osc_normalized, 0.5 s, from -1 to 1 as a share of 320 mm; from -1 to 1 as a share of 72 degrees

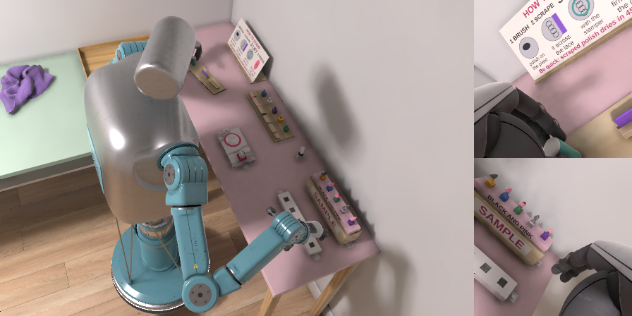R 364 -436 1003, 0 0 -100, 100 0 0, 96, tips 15 -12 123, 24 105 124, 6 106 125. L 394 626 845, 6 3 -100, -92 -39 -7, 16, tips 15 -32 124, 21 -62 125, 4 -63 125. Base. Camera -157 -846 2213, 30 51 -80, 91 -40 9

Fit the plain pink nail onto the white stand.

[0.000, 0.000, 0.000, 0.000, 0.000, 0.000, -1.00, 0.000, 0.000, 0.000, 0.000, 0.000, 0.000, 0.000, 0.000, 0.000, 0.000, 0.000, 0.016, 0.000, 0.000, 0.003, 0.52, -0.001, 0.024, 0.004, 0.000, -0.020, 0.004, 0.000, -0.017, 0.004, 0.000, 0.000, 0.000]
